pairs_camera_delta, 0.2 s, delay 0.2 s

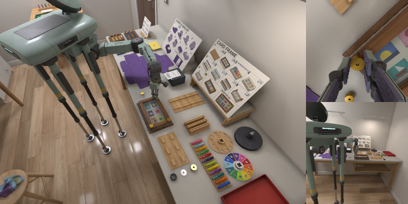R 21 -51 1156, 4 63 77, -37 73 -58, 23. Base. Camera 920, -4 -63 -77

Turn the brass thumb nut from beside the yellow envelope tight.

position x=+0 y=+1 z=-1 rotation rx=+1.3 ry=+19.4 rz=+23.8 grip=-6 | base forward=+0 left=+0 turn_left=+0.0
